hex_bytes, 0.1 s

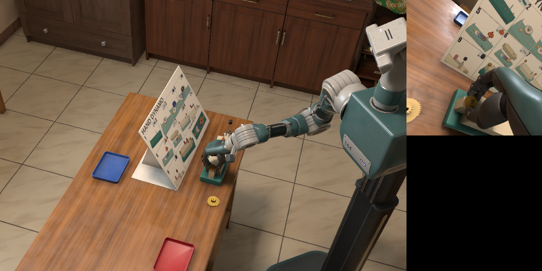R 117 1392 1248, -1 100 0, -92 -1 40, 17, tips 14 31 124, 24 64 125, 6 63 125, -10 43 56, -22 42 51. Base. Camera 1481, 4 70 71, 100 -6 0

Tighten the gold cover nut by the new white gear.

8008008008048048EBFA4800800800800800800800800800800800800800800800800800800
